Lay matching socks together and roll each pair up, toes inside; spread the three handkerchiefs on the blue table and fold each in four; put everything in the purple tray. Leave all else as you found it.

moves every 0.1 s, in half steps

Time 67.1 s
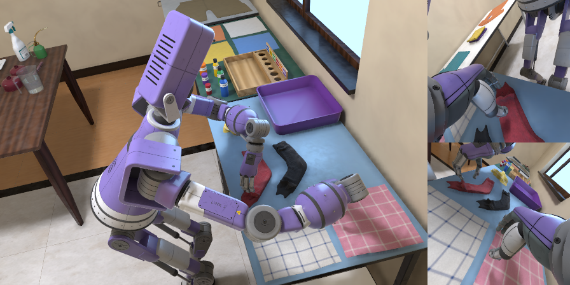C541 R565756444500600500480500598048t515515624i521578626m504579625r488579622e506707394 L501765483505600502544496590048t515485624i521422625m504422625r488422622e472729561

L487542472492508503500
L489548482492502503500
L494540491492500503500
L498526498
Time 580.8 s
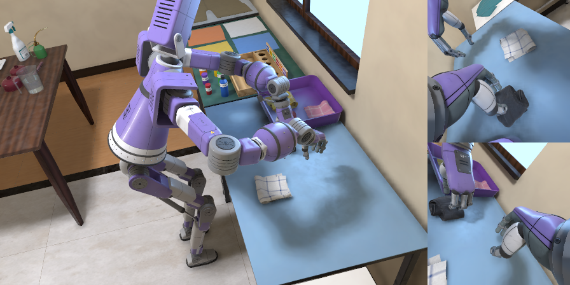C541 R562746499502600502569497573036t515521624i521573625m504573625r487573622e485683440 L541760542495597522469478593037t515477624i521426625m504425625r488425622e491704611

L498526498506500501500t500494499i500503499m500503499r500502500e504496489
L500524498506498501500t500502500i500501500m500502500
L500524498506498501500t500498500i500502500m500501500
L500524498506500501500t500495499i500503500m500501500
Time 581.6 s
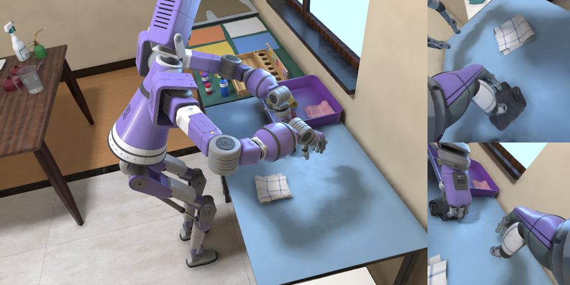C541 R562746499502600502569497573036t515521624i521573625m504573625r487573622e485683440 L541770542494596528469472591035t515478624i521428626m504428625r488428622e491706606

L500522502491500497500t500498500i500504499r500505500
L500516502491500497500t500492499i500506499m500502500r500506500
L500510502494500499500i500505499
L500506500t500495499r500503500
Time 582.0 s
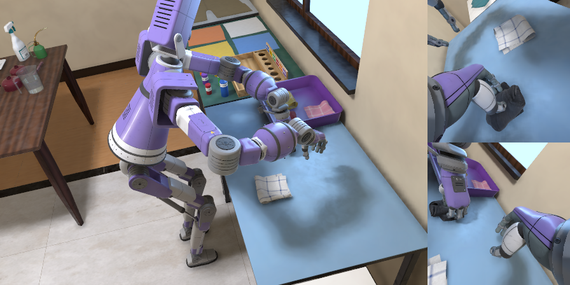C541 R562746499502600502569497573036t515521624i521573625m504573625r487573622e485683440 L541773542495597523469477592026t515472624i521433625m504430625r488433621e490709608

Lm500501500r500503500
Lt500501500
hold
Lt500502501i500499501
hold
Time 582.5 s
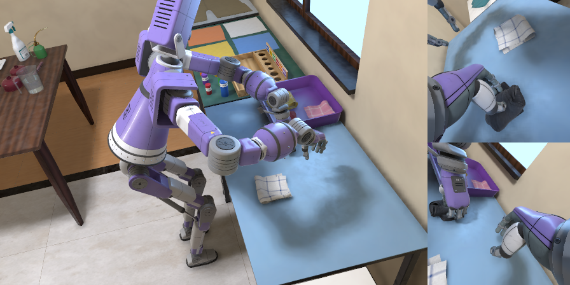C541 R562746499502600502569497573036t515521624i521573625m504573625r487573622e485683440 L541773542495597523469477592027t515474624i521433625m504431625r488436621e490709608

Li500499500
L500502500t500501500i500499500r500499500
L500504500t500502500i500498500r500496500
L500506500502500500500i500497500m500499500r500494500
L500508500t500500501i500499500m500501500r500496500
L498506500502500500500m500501501
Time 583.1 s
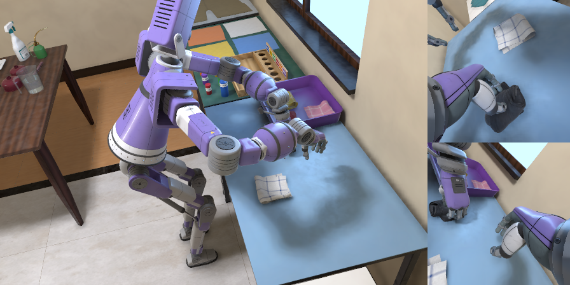C541 R562746499502600502569497573036t515521624i521573625m504573625r487573622e485683440 L541773542495597524469476592029t515475624i521433625m504431625r488431621e490709607

L498506502504500501500t500496499i500501500m500500501r500504500
Lt501489498i500505500m500502500r500506500
L499506504506500501500t501483495i500509498m500504498
L499506506506500501500t502480494i500510497m500505498
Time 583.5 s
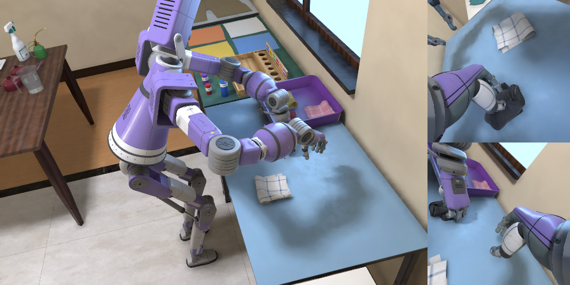C541 R562746499502600502569497573036t515521624i521573625m504573625r487573622e485683440 L541774542495596526469474591018t515468623i521437625m504434624r488436621e490709606

L499504504507500503500t502483494i500510497m500505499r500503500
L501502504
L501502504504500501500t502487495i499509497m500505499
L499504504506500501500t502482493i499513496m500506499r500502500
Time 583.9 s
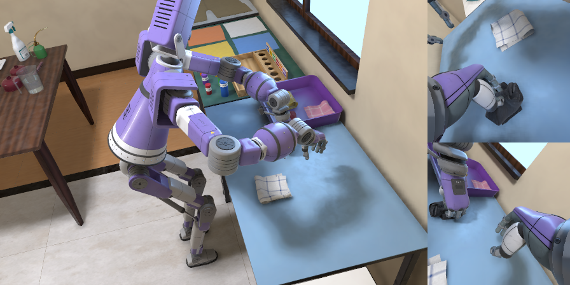C541 R562746499502600502569497573036t515521624i521573625m504573625r487573622e485683440 L541774543494595529469470590007t516460621i521440624m504437624r488439621e490708605

L499504504509500503500t502482492m500506498
L499502506509500503500t503481491i499514495m500506498r500502500
L499502506509500503500t503480491i499515495m500507498r500503500
L499504506509500503500
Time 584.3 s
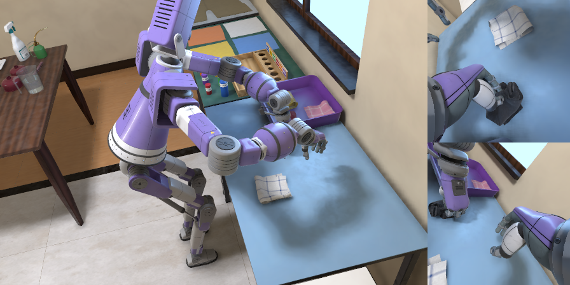C541 R562746499502600502569497573036t515521624i521573625m504573625r487573622e485683440 L541774544493594533470466589005t516459621i520440624m504439624r488441621e491707603

L499502504507500503500i500516494
L499502504505500503500t503479491i500517494m501507498r500502500
hold
Lt503478490
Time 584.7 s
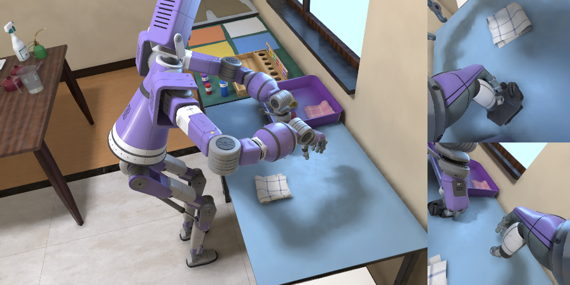C541 R562746499502600502569497573036t515521624i521573625m504573625r487573622e485683440 L540774544491592537470462588004t516459622i521441625m504440624r488444622e491706602

Lt503477489i499518493m500508497r500502500
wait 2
Lt502476489r500501500
Lm501508497r500501500
hold
Li498518493r500501500
hold
Lr500501500
L500500500
L500496500500500498500t502477490i498517493
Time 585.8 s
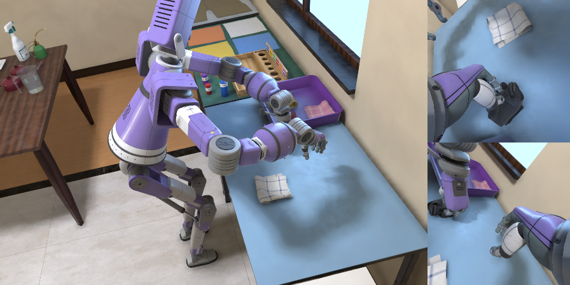C541 R562746499502600502569497573036t515521624i521573625m504573625r487573622e485683440 L540773544491592537470462588003t516460622i522441625m504441625r488446622e491706602

L500488502496500499500t502478490
L500478502493500497500m500507497
L500468502491500497500t502479490r500501500
L500464500491500497500t502479491i499517494e503484528
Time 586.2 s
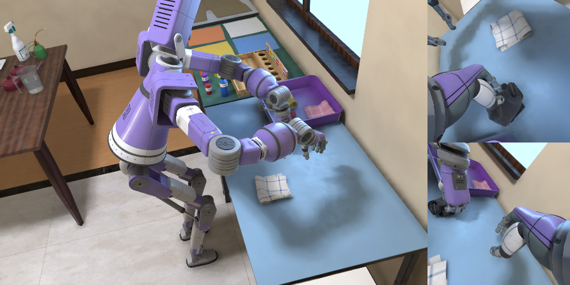C541 R562746499502600502569497573036t515521624i521573625m504573625r487573622e485683440 L540768545493594533470467589003t516459623i521441626m504442625r488447622e491705606

L498464500491500497500e503484528
L498464500489500498500e501488528
L498464500487500496500
L496466501485502497500m500507497r500501500
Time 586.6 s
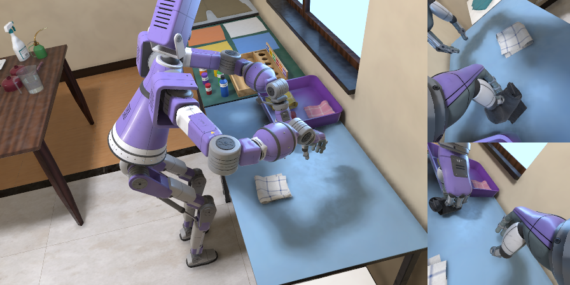C541 R562746499502600502569497573036t515521624i521573625m504573625r487573622e485683440 L540761544496597525469475592003t516459623i520441626m504442625r488447622e491703611

L492464503485502497500
L492464503486502499500
L491464504486502499500
L488466502485502497500
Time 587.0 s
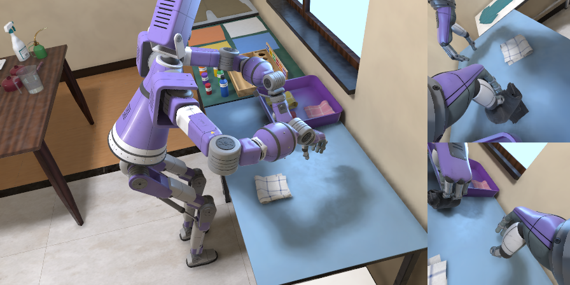C541 R562746499502600502569497573036t515521624i521573625m504573625r487573622e485683440 L538754544498599515470485594003t516459623i520440626m504442625r488448622e490703618

L488468502487502496500
L489470504487502496500
L487470506487502498500
L483470507487502498500
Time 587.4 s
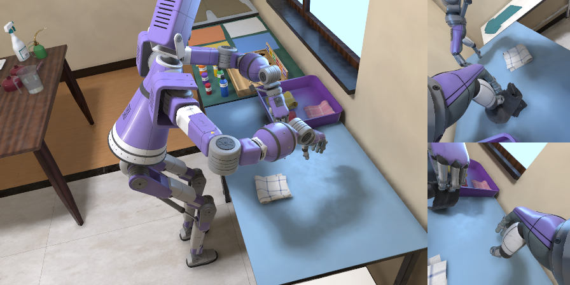C541 R562746499502600502569497573036t515521624i521573625m504573625r487573622e485683440 L536747545501600506471495596003t516459623i520440626m504442625r488448622e488703625

L481470507490502500500i500518493
L479470510490504500500
L477472510490504500500m501508497e489494530
L476472512490504500500
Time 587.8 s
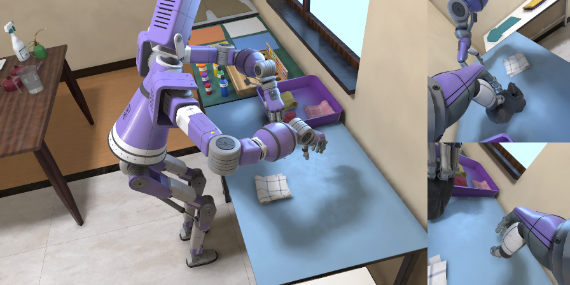C541 R562746499502600502569497573036t515521624i521573625m504573625r487573622e485683440 L531741547502600498474502596003t517459623i522441626m504442625r488448622e486703631

L474476515489502498500
L472480515490502500500t501479491
L472488515492504499500
L472492515492504499500
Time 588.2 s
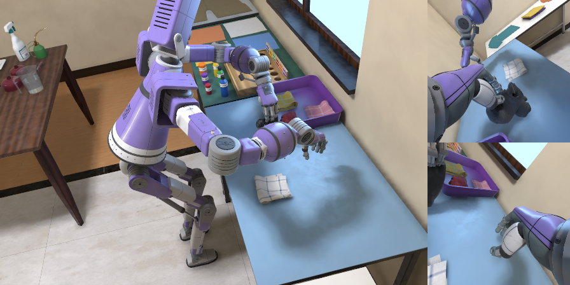C541 R562746499502600502569497573036t515521624i521573625m504573625r487573622e485683440 L526738549503600492476509597002t517459623i522440626m504442625r488448622e482703638

L473498517494504499500r500501500
L473498519496504499500
L473500519496504501500
L473500521496504501500
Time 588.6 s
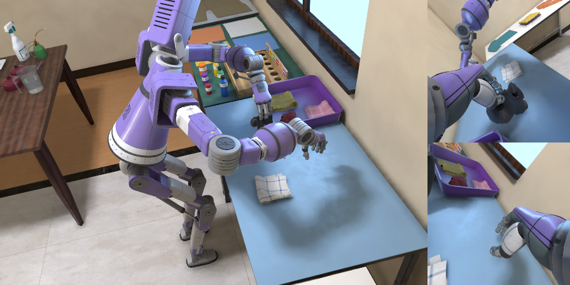C541 R562746499502600502569497573036t515521624i521573625m504573625r487573622e485683440 L520737553503599488478512597002t517459623i522440626m504442625r488449622e477705643

L479502520
L484500515498502500500
L492500510
hold
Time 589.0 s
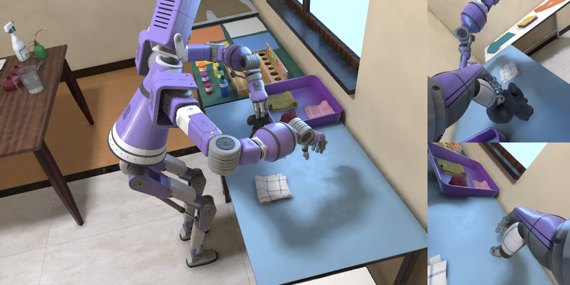C541 R562746499502600502569497573036t515521624i521573625m504573625r487573622e485683440 L517737556503599487479514597002t517459623i522440626m504442625r488449622e474706647

hold
hold
hold
hold
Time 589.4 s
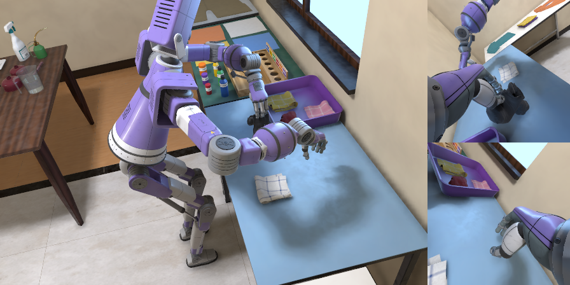C541 R562746499502600502569497573036t515521624i521573625m504573625r487573622e485683440 L517737556503599487479514597002t517459623i522440626m504442625r488449622e474706647

hold
hold
hold
hold
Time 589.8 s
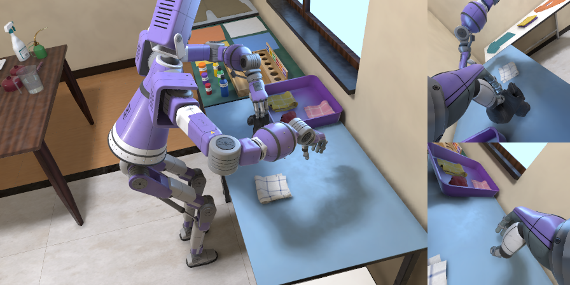C541 R562746499502600502569497573036t515521624i521573625m504573625r487573622e485683440 L517737556503599487479514597002t517459623i522440626m504442625r488449622e474706647

hold
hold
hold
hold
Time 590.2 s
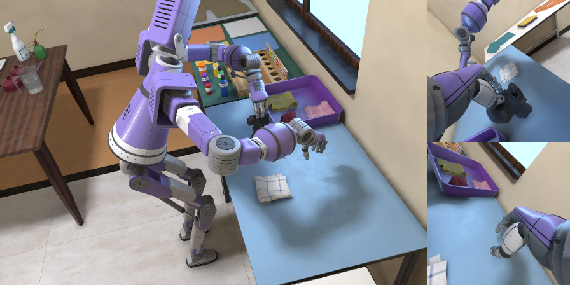C541 R562746499502600502569497573036t515521624i521573625m504573625r487573622e485683440 L517737556503599487479514597002t517459623i522440626m504442625r488449622e474706647

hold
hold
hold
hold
